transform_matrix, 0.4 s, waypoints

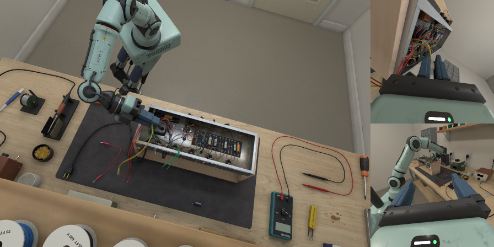R 319 -81 333, -20 98 -7, 98 20 9, 94. L 172 661 212, -64 66 -40, -48 7 88, 14. Camera 316 930 906, -31 -28 -91, -85 52 13
right matrix: -0.101 0.975 -0.198 0.319 0.051 0.204 0.978 -0.081 0.994 0.088 -0.070 0.333; gripper: 0.094
left matrix: -0.605 -0.477 -0.637 0.172 -0.749 0.070 0.659 0.661 -0.269 0.876 -0.400 0.212; gripper: 0.014

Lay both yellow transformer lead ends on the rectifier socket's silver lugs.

left matrix: -0.540 -0.249 -0.804 0.189 -0.798 -0.151 0.583 0.676 -0.267 0.957 -0.117 0.238; gripper: 0.018
